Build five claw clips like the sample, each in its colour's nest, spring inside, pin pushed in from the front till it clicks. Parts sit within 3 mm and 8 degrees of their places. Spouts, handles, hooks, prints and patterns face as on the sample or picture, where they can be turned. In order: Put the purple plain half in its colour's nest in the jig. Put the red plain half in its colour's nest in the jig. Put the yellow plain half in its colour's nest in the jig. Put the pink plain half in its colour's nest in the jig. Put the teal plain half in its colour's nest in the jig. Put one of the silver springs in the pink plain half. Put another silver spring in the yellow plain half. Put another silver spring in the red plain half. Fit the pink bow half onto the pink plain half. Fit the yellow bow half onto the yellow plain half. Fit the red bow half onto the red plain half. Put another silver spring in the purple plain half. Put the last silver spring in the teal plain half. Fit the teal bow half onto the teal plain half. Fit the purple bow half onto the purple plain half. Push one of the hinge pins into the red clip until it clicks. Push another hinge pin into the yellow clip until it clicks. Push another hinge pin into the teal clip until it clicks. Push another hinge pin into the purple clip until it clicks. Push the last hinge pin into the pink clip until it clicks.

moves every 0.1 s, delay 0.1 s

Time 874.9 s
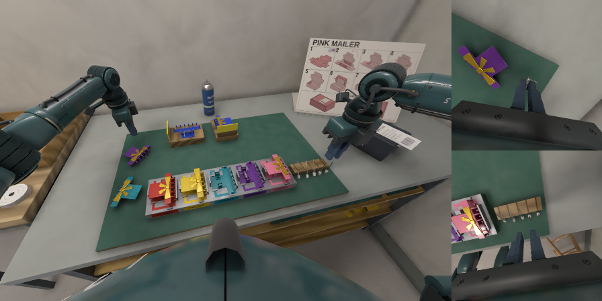C546 R579593332500600500597500524014e626532274 L414606373497600506455493589007e402557296 E500546

L547492469498478499500
L549498469498477499500
L551501468498476499500
L551501468498476498500
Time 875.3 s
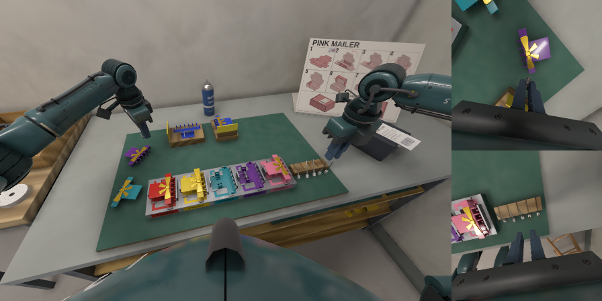C546 R579593331500600500597500524014e626532274 L436601359496600504426494567007e401560294 E500546

L551501468498476498500e509504505
L550501469499476499500e510497508
L551500469499476499500e513495510
L551500469499476498500e516493512
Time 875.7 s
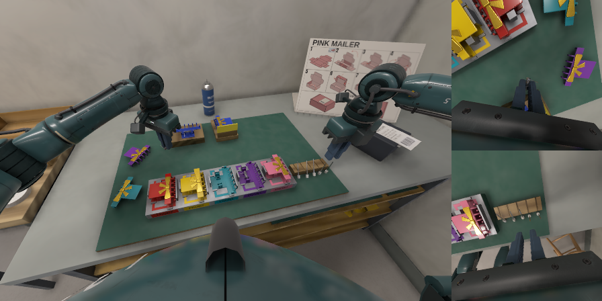C546 R579593331500600500597500524014e626532274 L455601348497600502409496541007e404561296 E500546

L550501469499476498500e520495513
L550500469499476499500e523496513
L548500470499476499500e525495513
L545500473500478499500e528499512
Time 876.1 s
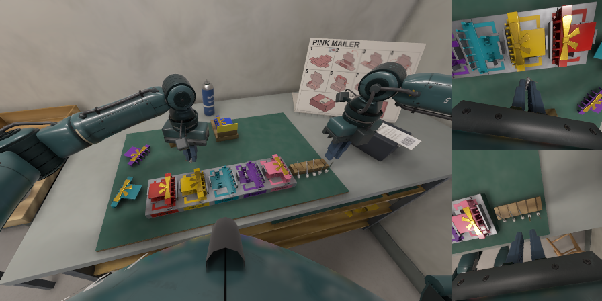C546 R579593332500600500597500524014e626532274 L481601333498600501400498502007e415558303 E500546

L537503477500482499500
L527505483500487499500
L515508491499492499500
L506511496
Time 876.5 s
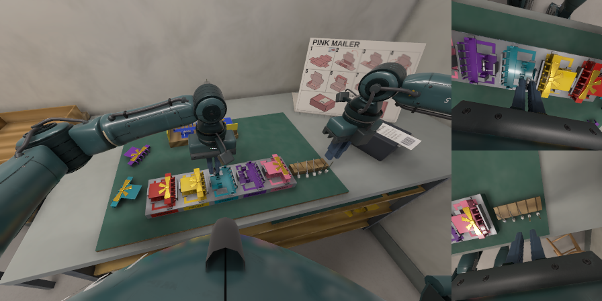C546 R579593331500600500597500524014e626532274 L495602324499600500402499478007e424561306 E500546

L501510500
L500507500
L500505500
L500504500
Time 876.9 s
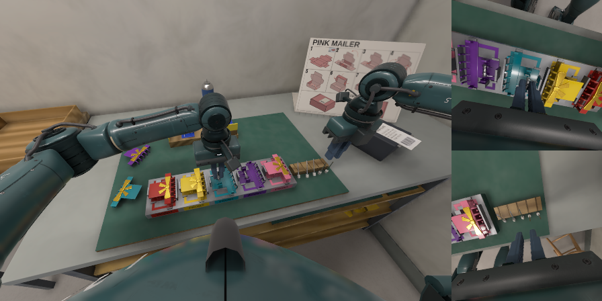C546 R579593332500600500597500524014e626532274 L496606323500600500403500476007e424562305 E500546

hold
L500501500
hold
hold
hold
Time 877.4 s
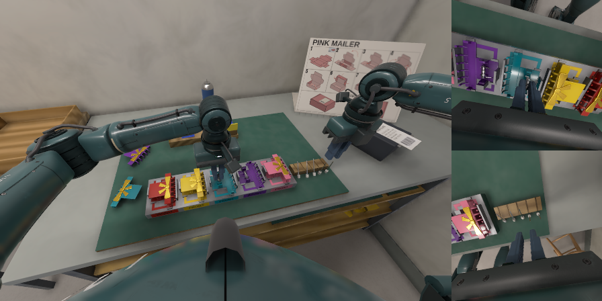C546 R579593331500600500597500524014e626532274 L496607323500600500403499476007e424563305 E500546

L500502501
L501503501500500499500
L501504500
L500504500
L500504500
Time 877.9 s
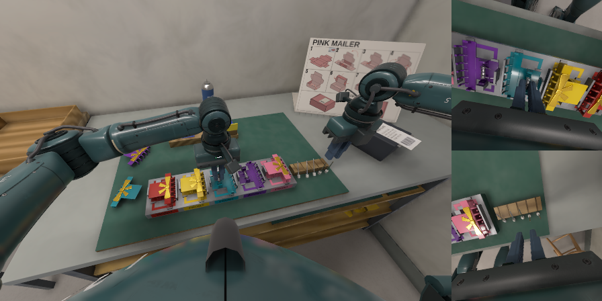C546 R579593331500600500597500524014e626532274 L496608324500600500403500476007e424564305 E500546

L500503500
L500502500
hold
hold
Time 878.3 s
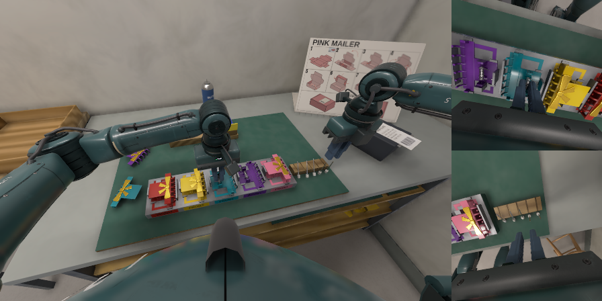C546 R579593331500600500597500524014e626532274 L496610324500600500403500477007e424564305 E500546

hold
L500500500500500500510
L500500500500500500507
hold
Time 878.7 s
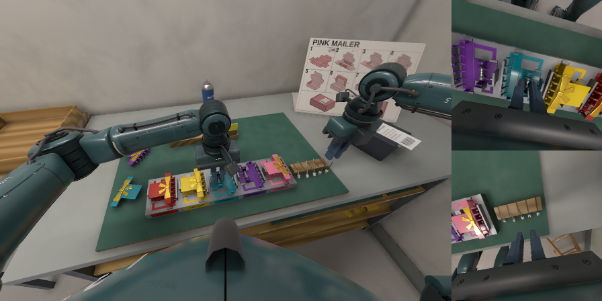C546 R579593331500600500597500524014e626532274 L496610324500600500403500476016e424564305 E500546

hold
L500495500
L500487500
L498482499500498500500
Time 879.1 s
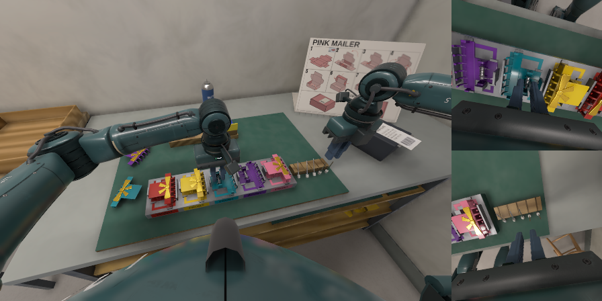C546 R579593331500600500597500524014e626532274 L496607324500600500403500477014e424563305 E500546

L493482499500496500500
L482487499500492500540e484488498
L470495497500486500540e470485493
L459499496500480500540e461490486
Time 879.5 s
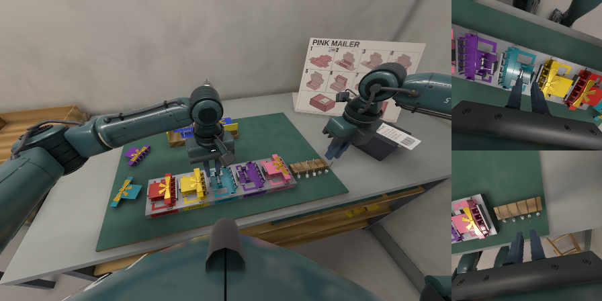C546 R579593331500600500597500524014e626532274 L490602323500600500405500467022e420560305 E500546

L450500495500475501540e454497478
L445500494500473501540e453500472
L443500494500473500540e453498467
L443501494499472500540e456495464
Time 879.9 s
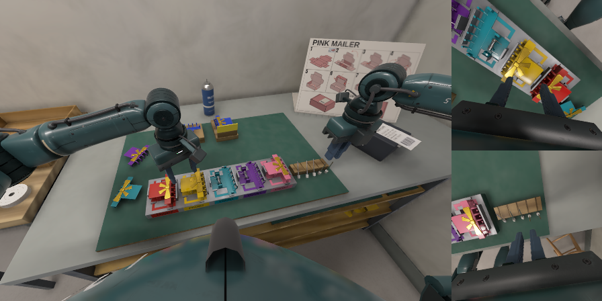C546 R579593331500600500597500524014e626532274 L465602320500600501427501431063e396557292 E500546

L444500495499472500540
L443501495499472501535
L443502495500472501500
L447508495500474501500
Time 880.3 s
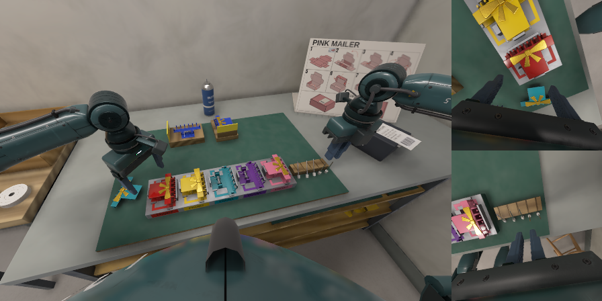C546 R579593331500600500597500524014e626532274 L440602318500600500463500407099e380554273 E500546

L455517495500478500500
L465521497500483500500
L477518498500489500500
L488512499500494501500
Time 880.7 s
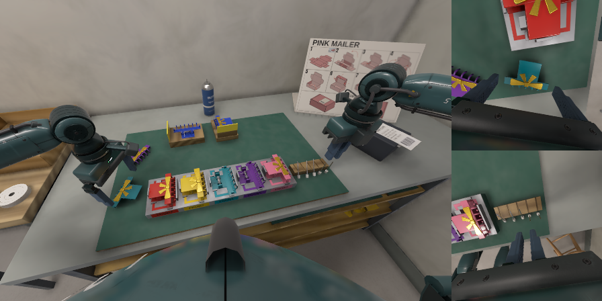C546 R579593331500600500597500524014e626532274 L425609316500600500487500401107e374553262 E500546

L495505499
L499501500
hold
hold
L500506501
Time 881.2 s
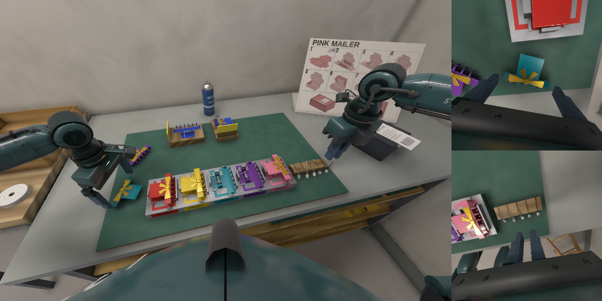C546 R579593331500600500597500524014e626532274 L423611316499600500491500400107e373553260 E500546

L500511501
L499513500
L499511500500500499500
L500507500
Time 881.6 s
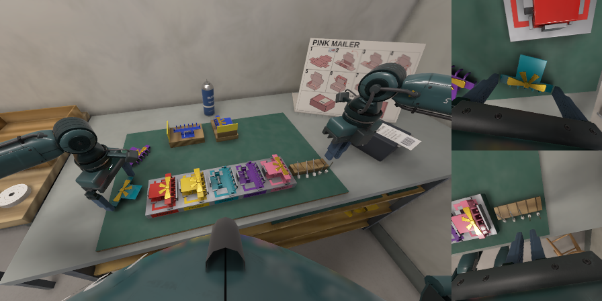C546 R579593331500600500597500524014e626532274 L423616316500600500490500400107e373554260 E500546

L500503500500500500492
hold
L500501500
L500501500500500500492
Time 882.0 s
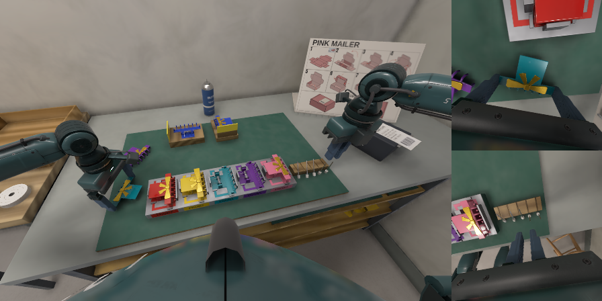C546 R579593332500600500597500524014e626532274 L423617316500600500491500400101e373554260 E500546

hold
L500501500500500500492
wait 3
L501492500500501500500
L503481500500503500500
L510468501500510500500
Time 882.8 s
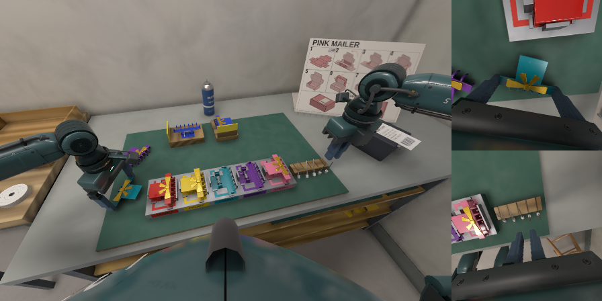C546 R579593331500600500597500524014e626532274 L423615316500600500489500401100e373553260 E500546

L518462502500518500500
L527468503500528500500
L534479504500535500500
L539490504500539500500
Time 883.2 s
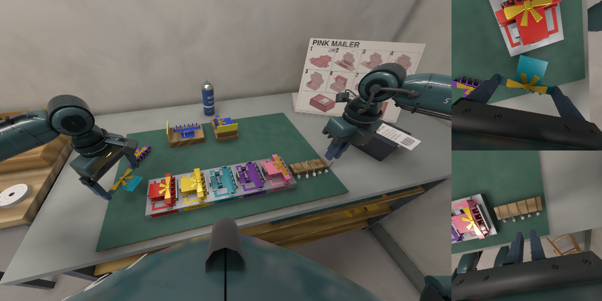C546 R579593332500600500597500524014e626532274 L432601317500600500458500409100e377553269 E500546

L540497504500540500500
L540500504500541500500e525504533
L541501504500541500500e525503531
L541500504500541500500e527503530
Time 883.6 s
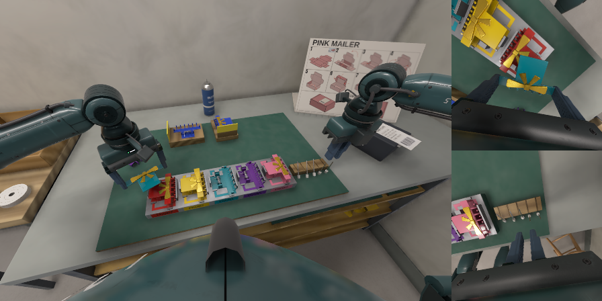C546 R579593331500600500597500524014e626532274 L450599319500600500413500450100e388556284 E500546

L541500504500541499500
L540500504500541499500
L540500504501541500500
L541500504501541500500
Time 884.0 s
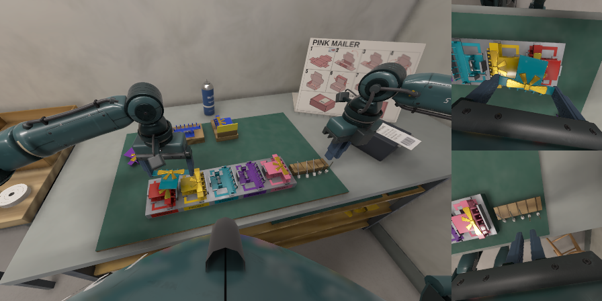C546 R579593331500600500597500524014e626532274 L468599321500600500401500510100e401557296 E500546

L541500504500541499500
L541500504500542499500
L541500504500542499500e534494517
L540500504501540499500
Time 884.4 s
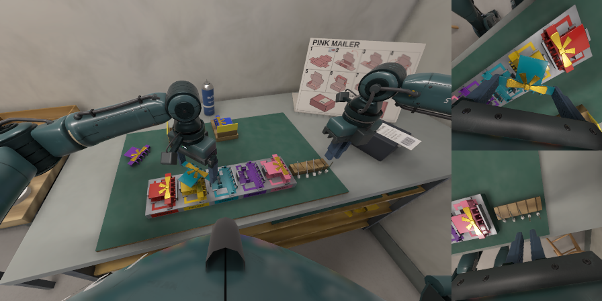C546 R579593331500600500597500524014e626532274 L486599323500600500426500567100e417556304 E500546

L537500504501537500500
L530502503500530500500
L521504502500522500500
L512508502500513499500
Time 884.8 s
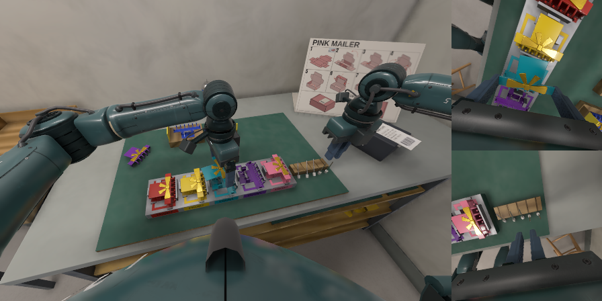C546 R579593331500600500597500524014e626532274 L500600324499600500464500593100e427555308 E500546

L505511501500506499500
L501510500
L500507499
L500504500
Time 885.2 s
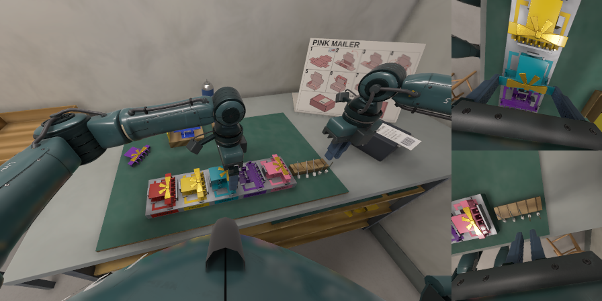C546 R579593331500600500597500524014e626532274 L503603325500600500476500597100e430556308 E500546

L500503500
L500502500
L500502500
hold
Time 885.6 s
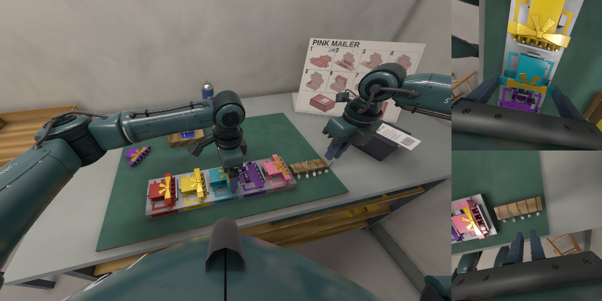C546 R579593331500600500597500524014e626532274 L503605325500600500476500597100e430557308 E500546

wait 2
L500500500
L501501500500500501500
L502503500
L501503500
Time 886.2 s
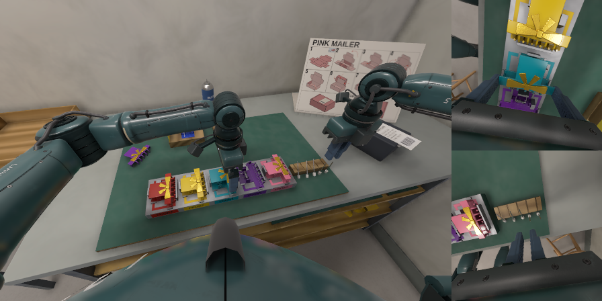C546 R579593331500600500597500524014e626532274 L503606325500600500476500597100e430557308 E500546

L500502500
L500502500
L500503500
L500504500
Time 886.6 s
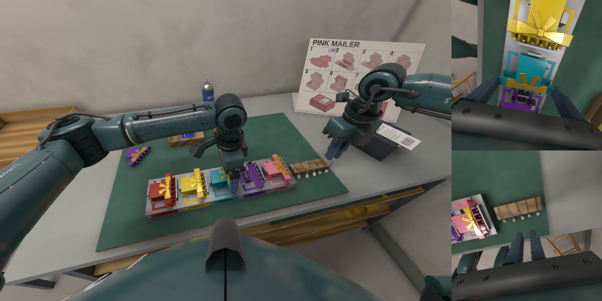C546 R579593331500600500597500524014e626532274 L504607325499600500476500597100e431558308 E500546

L500504500
L500500500
hold
hold
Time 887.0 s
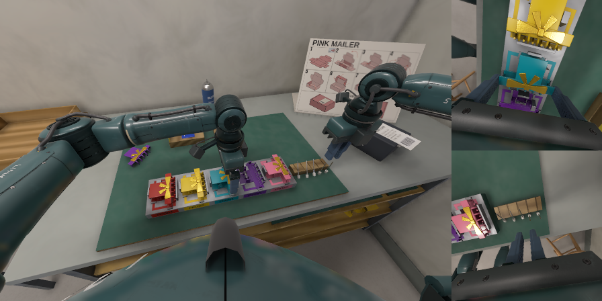C546 R579593332500600500597500524014e626532274 L504607325499600500476500597100e431558308 E500546

hold
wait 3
L500497500
L500494500
hold
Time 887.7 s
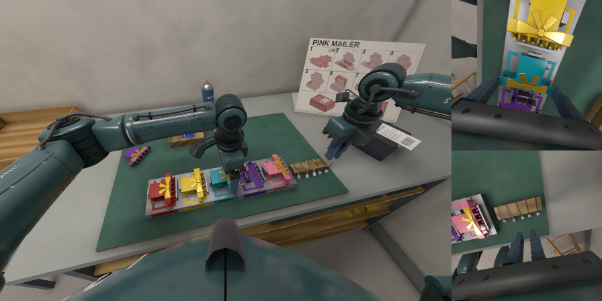C546 R579593331500600500597500524014e626532274 L504606325499600500476500597100e431557308 E500546

L500500500
hold
hold
hold
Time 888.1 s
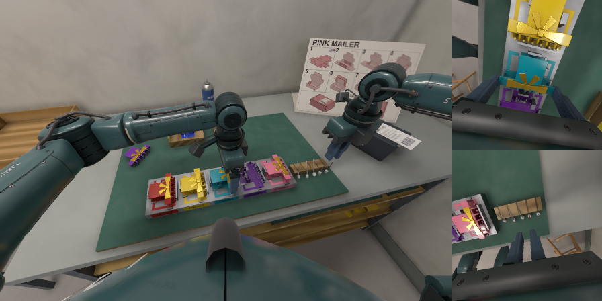C546 R579593331500600500597500524014e626532274 L504606325499600500476500597100e431557308 E500546

L499501500501500500500
L499502500
L499502500501500499500
L500503500
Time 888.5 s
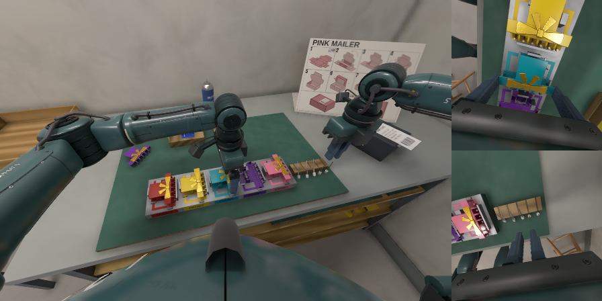C546 R579593331500600500597500524014e626532274 L503606325500600501476499597100e430558308 E500546

L500503500
L500503500
L500503500
L500504500
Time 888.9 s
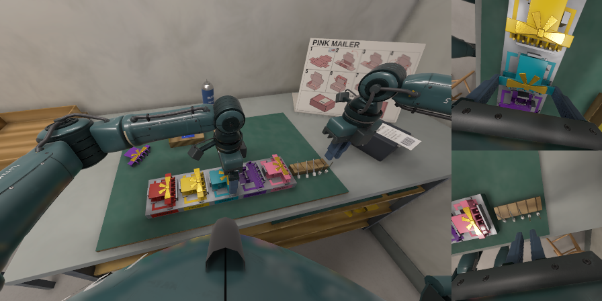C546 R579593331500600500597500524014e626532274 L503608325500600501476499597100e430558308 E500546

L500504500
L500504500
hold
L500500500
